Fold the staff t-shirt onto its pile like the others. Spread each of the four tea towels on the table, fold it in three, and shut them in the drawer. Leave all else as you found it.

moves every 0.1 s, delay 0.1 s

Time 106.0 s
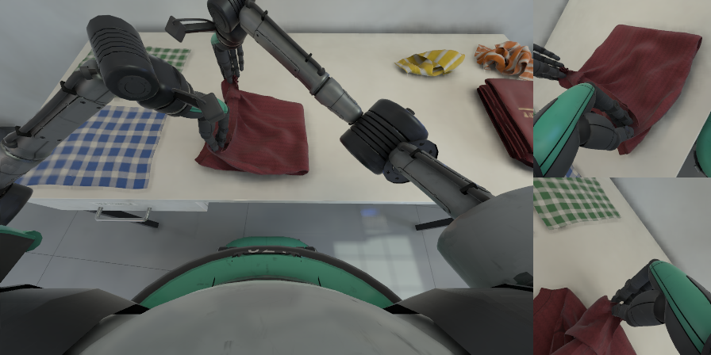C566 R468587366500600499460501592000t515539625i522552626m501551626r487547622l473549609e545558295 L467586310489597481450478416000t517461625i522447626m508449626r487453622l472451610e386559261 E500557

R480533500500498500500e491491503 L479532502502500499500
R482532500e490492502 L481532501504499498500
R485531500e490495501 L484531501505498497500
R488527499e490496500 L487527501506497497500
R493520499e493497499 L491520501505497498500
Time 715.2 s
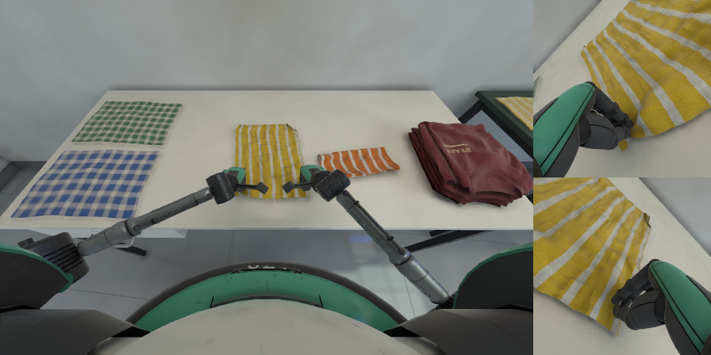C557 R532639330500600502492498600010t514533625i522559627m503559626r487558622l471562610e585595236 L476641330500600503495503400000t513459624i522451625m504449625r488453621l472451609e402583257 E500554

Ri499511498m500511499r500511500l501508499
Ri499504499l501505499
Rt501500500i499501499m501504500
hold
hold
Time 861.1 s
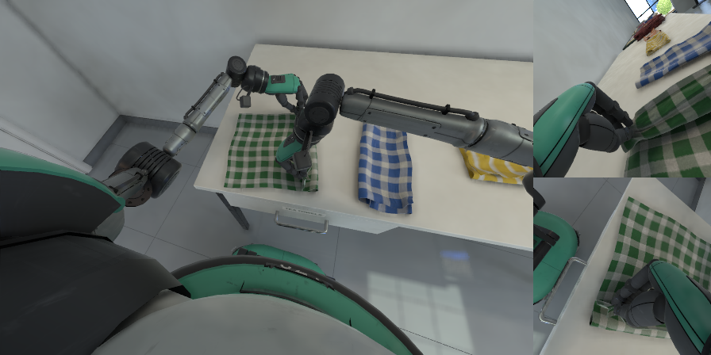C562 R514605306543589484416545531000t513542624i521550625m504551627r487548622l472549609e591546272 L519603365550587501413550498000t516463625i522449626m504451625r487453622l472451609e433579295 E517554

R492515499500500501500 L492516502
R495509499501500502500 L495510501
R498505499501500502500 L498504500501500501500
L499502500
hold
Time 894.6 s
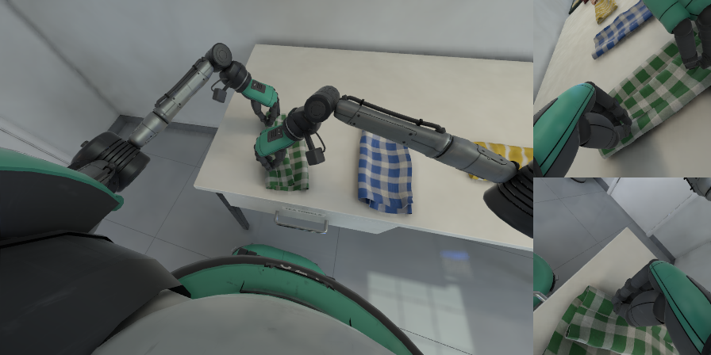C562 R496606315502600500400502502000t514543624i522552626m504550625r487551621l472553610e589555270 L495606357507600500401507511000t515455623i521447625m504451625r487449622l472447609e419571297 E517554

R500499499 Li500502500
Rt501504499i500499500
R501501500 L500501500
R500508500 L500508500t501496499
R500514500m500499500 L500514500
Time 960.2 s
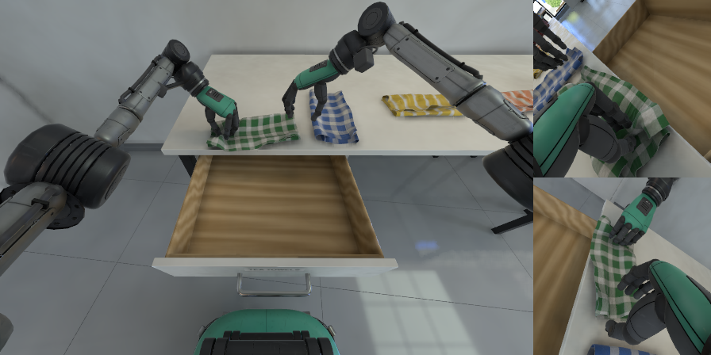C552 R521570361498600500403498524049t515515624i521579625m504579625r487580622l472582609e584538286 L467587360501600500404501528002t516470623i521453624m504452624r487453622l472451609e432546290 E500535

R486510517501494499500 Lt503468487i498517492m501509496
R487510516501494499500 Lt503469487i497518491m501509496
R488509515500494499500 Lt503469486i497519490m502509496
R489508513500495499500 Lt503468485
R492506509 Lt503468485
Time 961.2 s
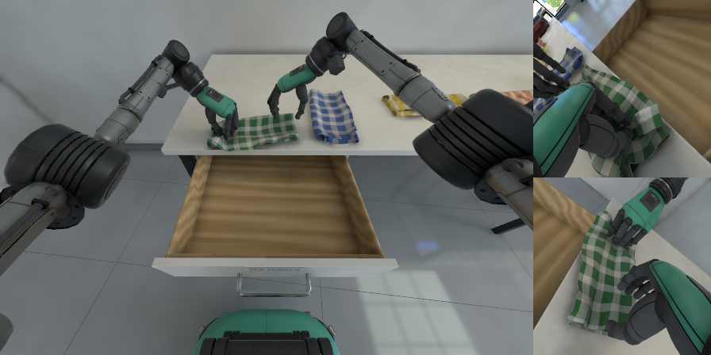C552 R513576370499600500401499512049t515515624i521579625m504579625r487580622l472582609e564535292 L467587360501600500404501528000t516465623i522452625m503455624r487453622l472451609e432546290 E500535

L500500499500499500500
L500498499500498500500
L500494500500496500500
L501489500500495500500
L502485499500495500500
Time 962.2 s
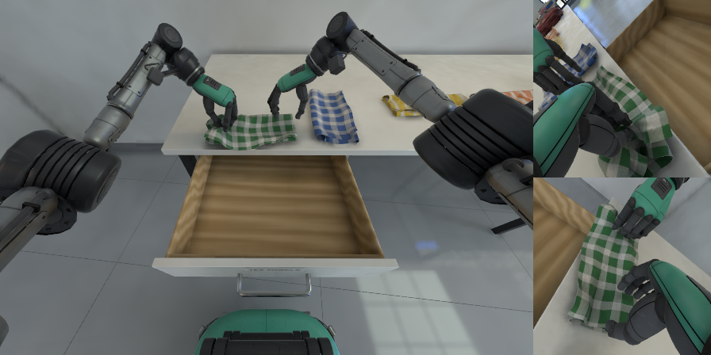C552 R513576370499600500401499512049t515515624i521579625m504579625r487580622l472582609e564535292 L468578360501600499401501514000t516464623i522451625m503455625r487453622l472451609e428547288 E500535

L500497500500498500500
hold
hold
R500500500
L500499499
hold
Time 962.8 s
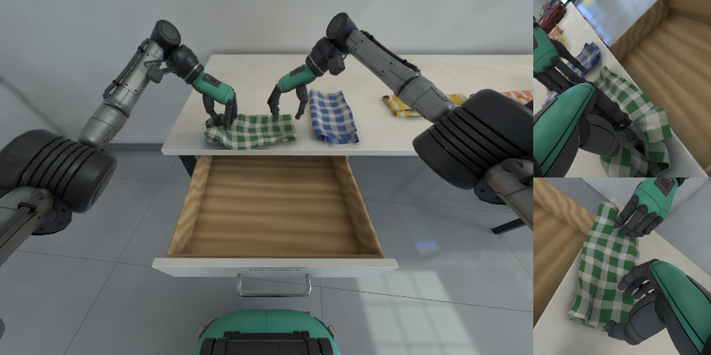C552 R513576370499600500401499512049t515515624i521579625m504579625r487580622l472582609e564535292 L468577360501600499401501512000t516464623i522451625m503455625r487453622l472451609e427547288 E500535

L500501499500501500500
L500504500
L500508500500502500500
L499511500500503500500
L499512499500504499500
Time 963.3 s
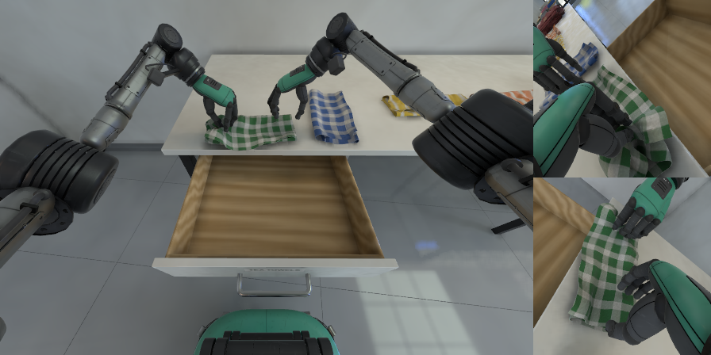C552 R513576370499600500401499512049t515515624i521579625m504579625r487580622l472582609e564535292 L468580360501600499401501515000t516464623i522451625m503455625r487453622l472451609e428547288 E500535

L498513499500504499500
L499513500500504500500
L499512500500504500500
L500509500
L499506500500502500500
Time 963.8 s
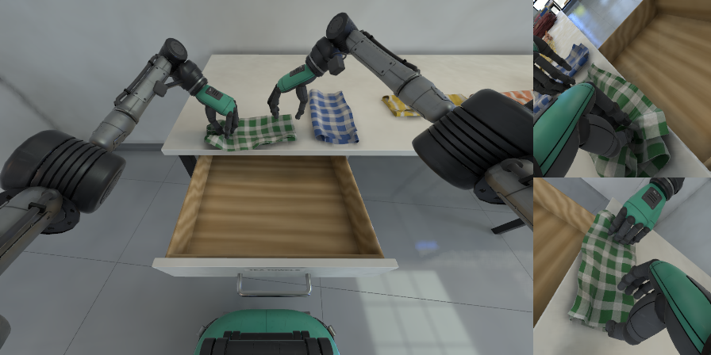C552 R513576370499600500401499512049t515515624i521579625m504579625r487580622l472582609e564535292 L467586360502600499402502522000t516464623i522451625m503455625r487453622l472451609e430547289 E500535

L499503500
hold
hold
Lt502473488i497516492m502504497r500497501l499497501
Lt500492497i499494501m500490501r499489501l497487502
Lt499514501i500477501m500472502r499470502l498474501
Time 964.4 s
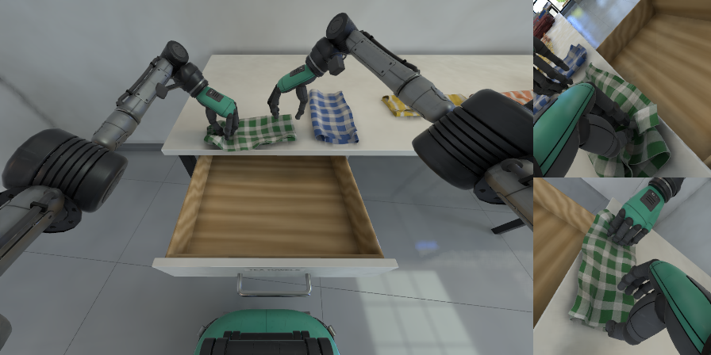C552 R513576370499600500401499512049t515515624i521579625m504579625r487580622l472582609e564535292 L467587360502600499403502523000t517463623i522450626m504452625r487449622l471447610e431547289 E500535

Lt498524502i500472501m500465503r500472501l501474500
Lt499527502i499474499m502472499r501483499l502482499
Lt499516500i498479497m502481497r501492498l502491499
Lt500509499m502489497l501495499
Lt500506500i500498500m500499500l501497499
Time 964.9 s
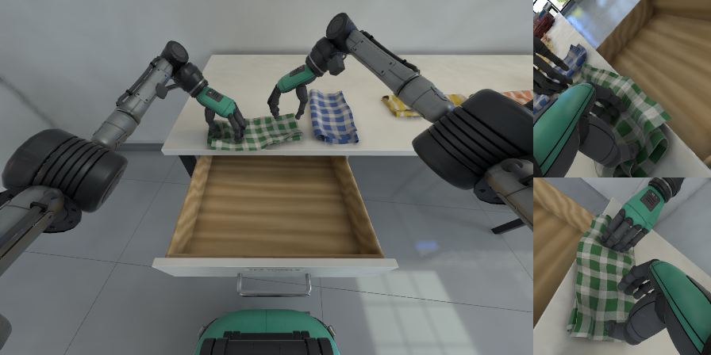C552 R513576370499600500401499512049t515515624i521579625m504579625r487580622l472582609e564535292 L467587360502600499403502523057t515487624i520415624m505414623r487421622l472419610e431547289 E500535

Li501504501m499504501
Lt500498501i501503502m499499502
Lt501488500i500504501m499499501l500501500
Lt501480498i500507500m500501500
Lt502475496i500511499m500505500
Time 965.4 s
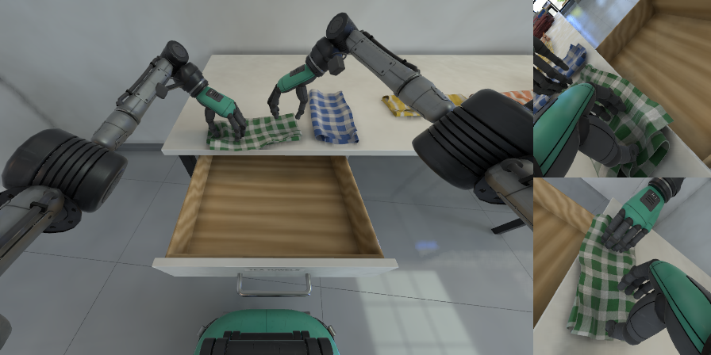C552 R513576370499600500401499512049t515515624i521579625m504579625r487580622l472582609e564535292 L467587360501600499403502523047t515480624i521421625m504415625r487420622l473418609e431547289 E500535

Lt501483497m500506500r500503500l500503500
Lt501494499m500506499r500506500l500506500
Lt500502501m500505500r500508500l500507500
Lt499505502l500505500
Lt499505502r500504500l500503500
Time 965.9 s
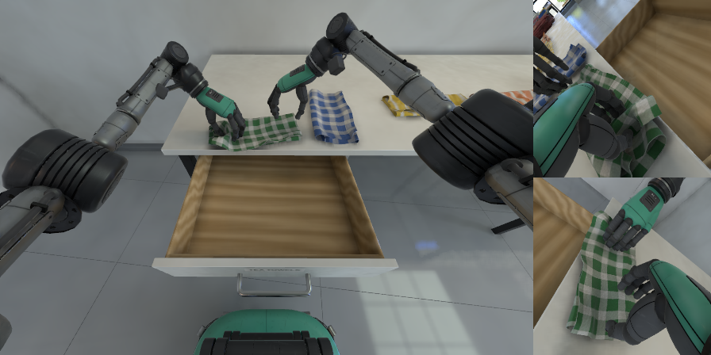C552 R513576370499600500401499512049t515515624i521579625m504579625r487580622l472582609e564535292 L467587360502600499403502523026t516467622i521429625m504423625r487427622l473425609e431547289 E500535

Lt499505501r500503500l500502500
Lt500504501i500500501l500502500
Li500499501
Lt500503501
Lr500501500l500501500
Lm500501500
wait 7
R500508501
R501516501
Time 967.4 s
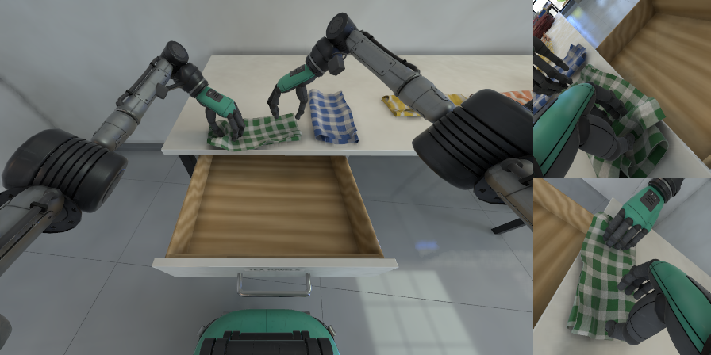C552 R513576370499600500401499512049t515515624i521579625m504579625r487580622l472582609e563535292 L467587360502600499403502523030t515471624i521428625m504424625r487431622l473429609e431547289 E500535

R502521501
R502518501
R501512501
hold
hold
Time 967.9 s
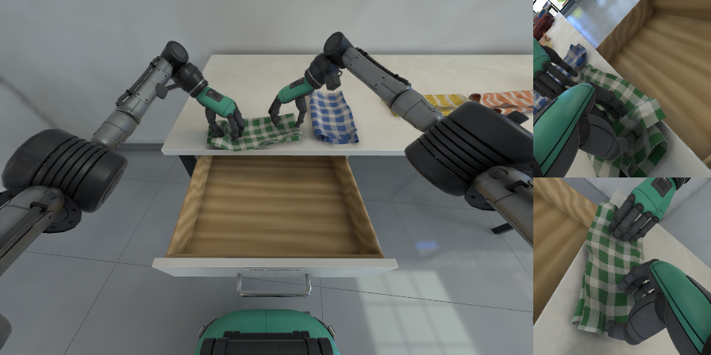C552 R514585371499600500401499512049t515515624i521579625m504579625r487580622l472582609e562539292 L467587360502600499403502523030t515471624i521428625m504424625r487431622l473429609e431547289 E500535

hold
R500502500
R500506500
R500509500
R500508500
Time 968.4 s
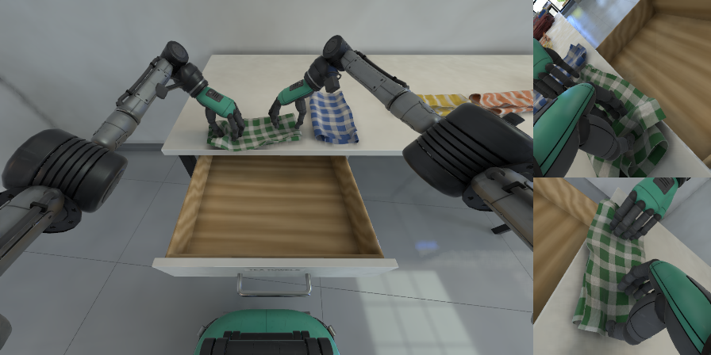C552 R514587371499600500401499512049t515515624i521579625m504579625r487580622l472582609e562539292 L467587360502600499403502523030t515471624i521428625m504424625r487431622l473429609e431547289 E500535

R500505500
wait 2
R500503500
R500504500t499499501
hold
R500504500m499501500
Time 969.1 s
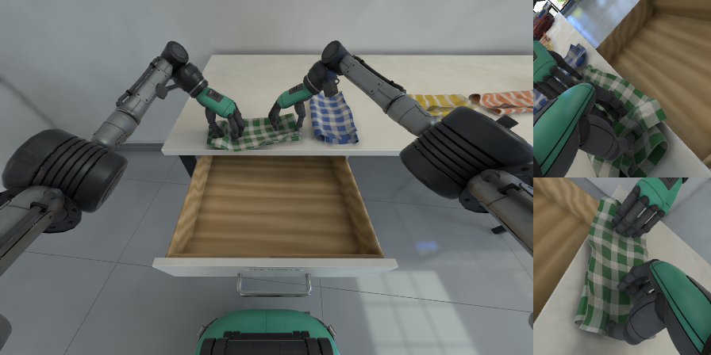C552 R514588371499600500401499512050t515514625i521579625m504579625r487580622l472582609e562540292 L467587360502600499403502523030t515472624i521428625m504424625r487431622l473429609e431547289 E500535

hold
hold
L500501500500499498500
L499502501500497496500
Rt500500499 L498502501499495493500
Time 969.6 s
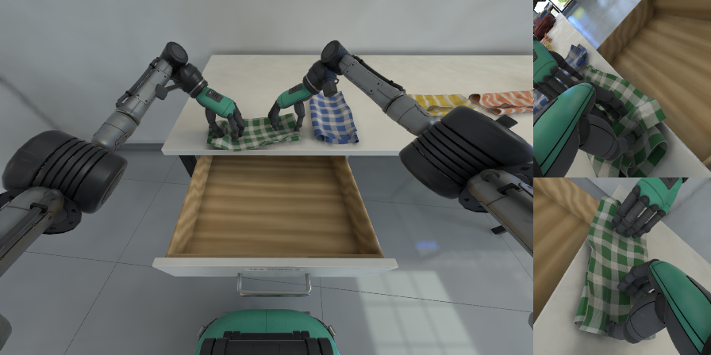C552 R514588371500600500401499512050t515514625i521579625m504579625r487580622l472582609e562540292 L467587360504600500402504521030t515472624i521428625m504424625r487431622l473429609e430548289 E500535

L498503501498493491500
L496503502498494492500t500509501i500499500m500502500r500495500l500496500
Ri500501500m501501500 L493504502498496495500t501517501i500493500m500497501r500489500l500490500
L487504502t501521500i500492500m500495500r500489500l500490500
L482504501499499499500t501523500l500493500
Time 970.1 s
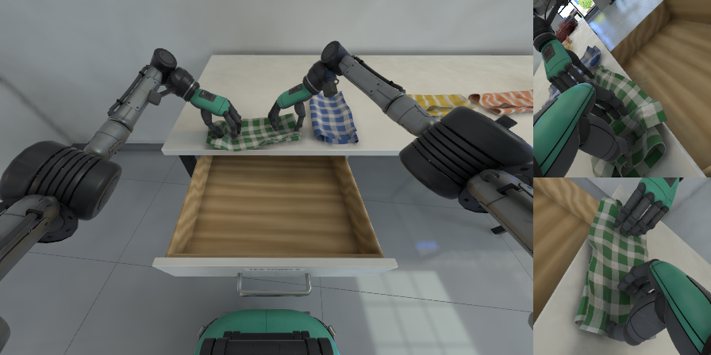C552 R513588371499600500401499512050t515514624i521579625m504580625r487580622l472582609e562540292 L466586361514599498402514513035t515474623i521424626m504423626r487424622l473422610e427550288 E500535

Rt500500501m500500501 L480504501t501522500
L482503501t501519500
L485498501t501519501
Rt500497500 L488493501500498500500t501517500
L493489500500493501500t501513500
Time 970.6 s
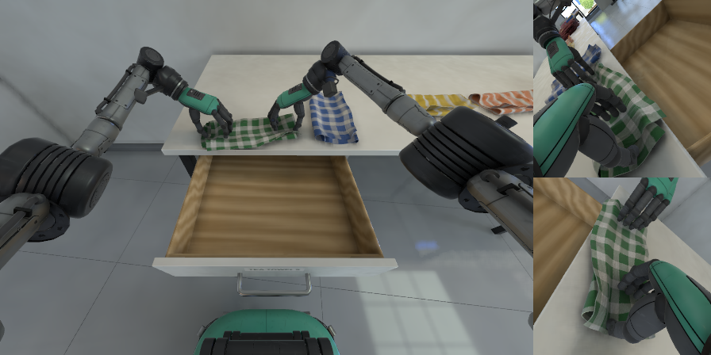C552 R513588371499600500401499512049t516516624i521580625m504580626r487580622l472582609e562540292 L457585361515599498402515512062t515497624i521420626m504420625r487419622l473417610e424549287 E500535

Rt499496500 L498486500500489502500t500495501
L500485499500487502500t500488501
L501485499500487502500t499488501
Rt499497501 L501487499499488502500t500493500
L501488500500489502500
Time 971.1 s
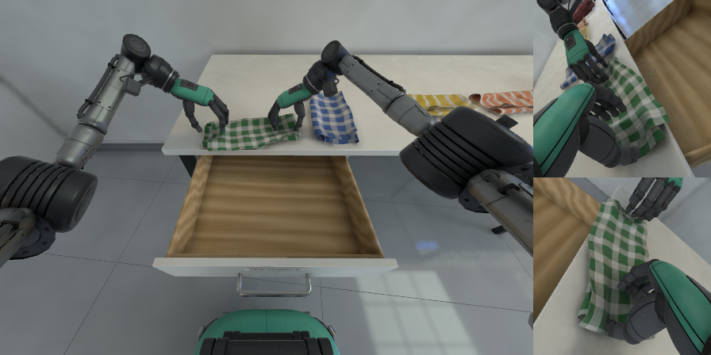C552 R513588371499600500401499512049t515515624i521580625m504579626r487580622l472582609e562540292 L457578361511599501401511491053t515489625i521420626m504420625r487419622l473417610e417554283 E500535

Rt499496501m499501500 L500491500500492501500t500498500
L500494500500495500500
Rt498496500
hold
hold
Rt499496500 L501500500500498501500e496498499
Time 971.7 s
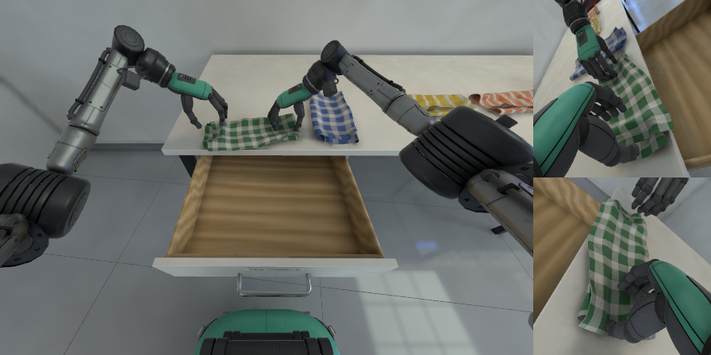C552 R513588371499600500401499512050t515515625i521580625m503579625r487580622l472582609e562540292 L457575361510599502402511483052t515487625i521420626m504420625r487419622l473417610e415555282 E500535

L501500500499496501500e495500498
Rt499496500m501500500 L502500500499492502500
L503501500498488502500
L504500500498485503500
Rm500501500 L505501500498483503500
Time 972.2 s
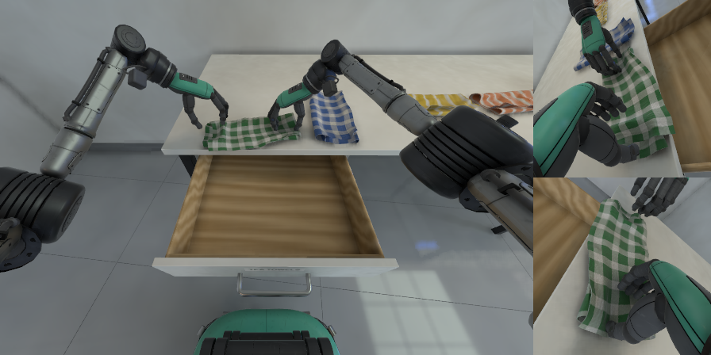C552 R513588371499600500401499512050t515514625i521580625m504579625r487580622l472582609e562540292 L458575360507600501406507467052t515487625i521420626m504420625r487419622l473417610e412556279 E500535

L505501500498482503500
Rt499496499 L505501500498481503500
L505501501498481503500
L506501501498482503500
L506502500498482503500
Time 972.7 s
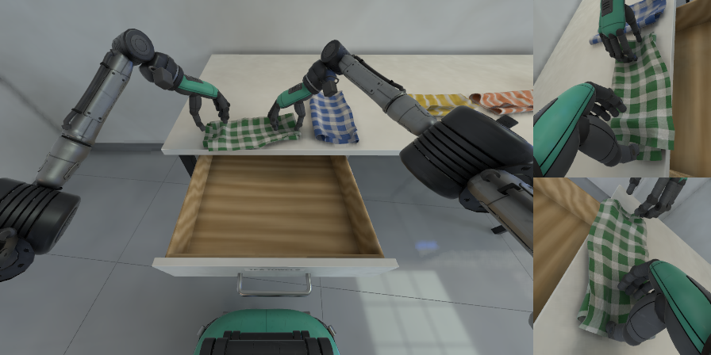C552 R513588371499600500401499512053t514512624i521580625m504580625r487580622l472582609e562540292 L460575360502600498421500438052t515487625i521420626m504420625r487419622l473417610e410559277 E500535

Ri500499500 L506502500498482503500
Rt500499501 L505502500498482503500
L505502501498482504500
Rt500500501 L506503501498483503500
L506504501498484503500
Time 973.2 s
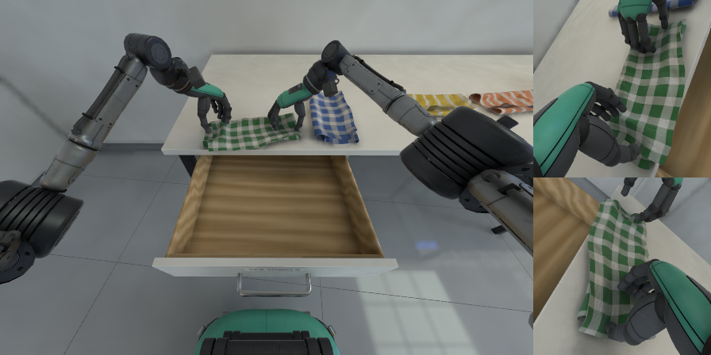C552 R513588371499600500401499512052t514513624i521579625m504580625r487580622l472582609e562540292 L462576360497600495442494419052t515487625i521420626m504420625r487419622l473417610e410560277 E500535

Rt501503500i500498500m500499500r500496500l500496500 L505512500498490502500
Rt501508499i500496500m500498500r500495500l500494500 L504518500
Rt501511499i500495500m500497500 L503519500
Rt501509499r500497500l500497500 L502513500
Rt500504500i500496500m500497500r500496500l500497500 L501506500
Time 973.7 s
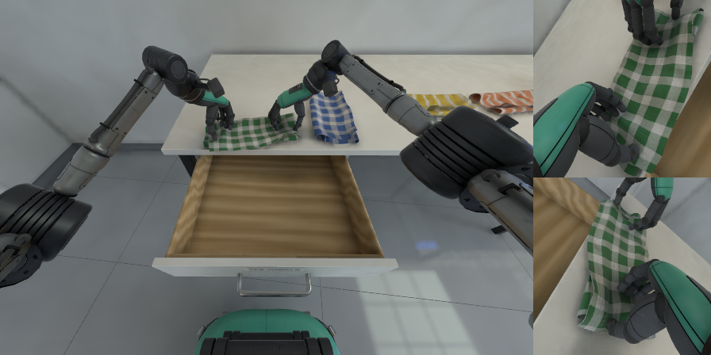C552 R513588371499600500401499512041t515521624i521576625m504577625r487575622l472576609e562540292 L464583360496600493452492412052t515487625i521420626m504420625r487419622l473417610e412562276 E500535

Rr500496500l500496500
Rm500498500
Rt500500501m500498500r500497500l500497500
Rt500499500 L500501500
Rl500498500 L500503500
Ri500498500m500499500r500498500 L500506500
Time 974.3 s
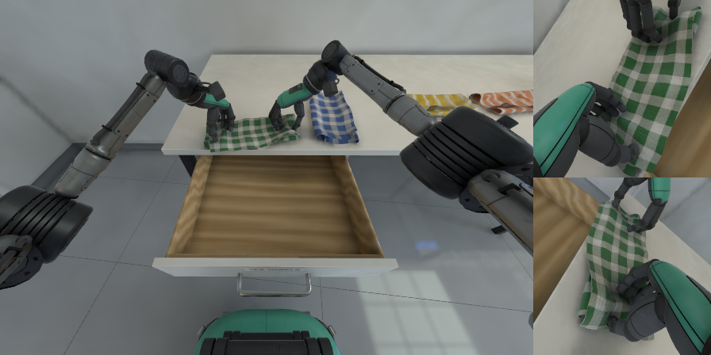C552 R513588371499600500401499512038t515521624i521574625m504574625r487569622l472571609e562540292 L465584360496600493452492413052t515487625i521420626m504420625r487419622l473417610e412563276 E500535

L500508501
L500508501
hold
hold
Li500498500
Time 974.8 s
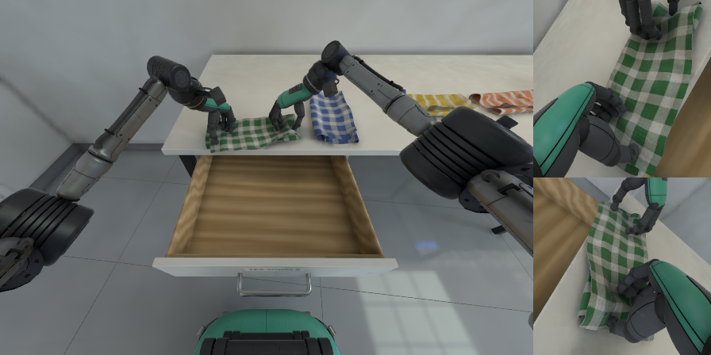C552 R513588371499600500401499512038t515521624i521574626m504574625r487568622l472571609e562540292 L465586360497600493452492413051t515487625i521421625m504420625r487419622l473417610e412564276 E500535

Lm500499501
hold
L501504500
L501505500
hold
Li501497501
Lm500498501
hold
Li500496500m500497501
R502504499 L500505499
R502504497 L501505498
R503504494499501499500 L502505496i501496500
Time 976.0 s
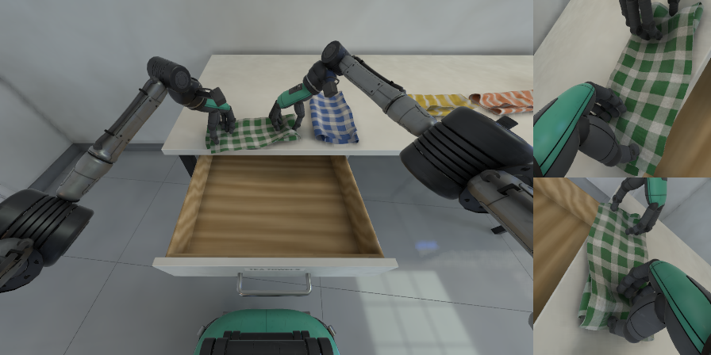C552 R513588371499600501401499512038t515521624i521574625m504574625r487568622l472571609e562540292 L465586360497600494452493412051t515487625i521420625m504420625r487419622l473417610e412564275 E500535

R503504491 L503505493499502501500m500498500
R504504489499502500500e524506494 L503505491
R504504487500502500500 L504505490498502500500e495500497
R505504485499502499500 L504505489498502500500
R504504485499502499500 L504505489498503501500i501500500m500501501
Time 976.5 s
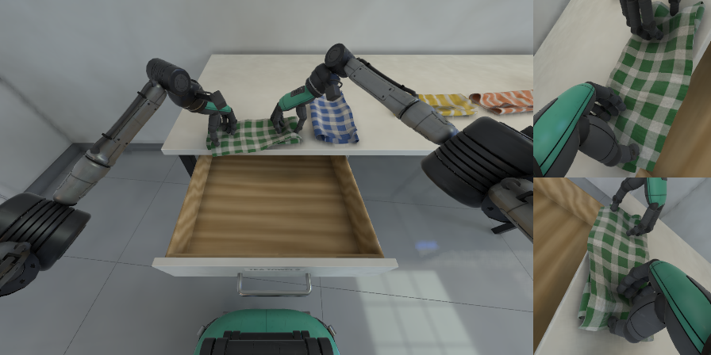C552 R515588366499600501401499515038t515521624i521573625m504574625r487568622l472571609e574543289 L466586357497600494450494413054t515487625i521417625m504417625r487419622l473417610e409564274 E500535

R504505485499502500500 L503505489i500501500m500502501
R504505485499502500500 L503505490498502501500
R504505485 L503505490498502500500i500501500m500503500
R504505485499502499500 L503505489498503500500i500501500
R504505485 L504505489i500501500
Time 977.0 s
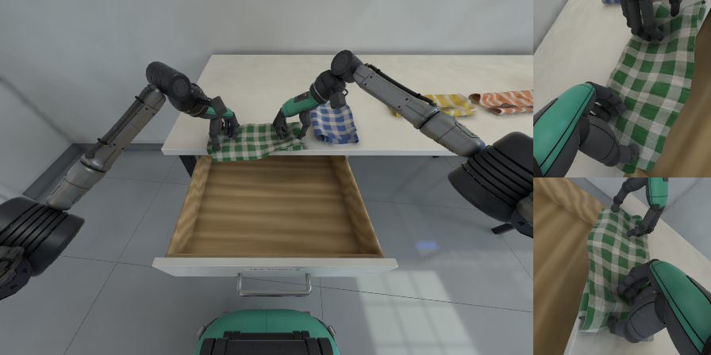C552 R516588359499600501402499518038t514521624i521573625m504573625r487568622l472571609e583546285 L468586352497600495447494415053t515487625i521419625m504419625r487419622l473417610e408565272 E500535

R504505485499502500500 L504504489498502501500m501502501
R504505486499502500500 L504504490498502501500
R504505488 L503504492498502501500i501501501
R503505491499501499500 L502505494
R502505494 L501505495
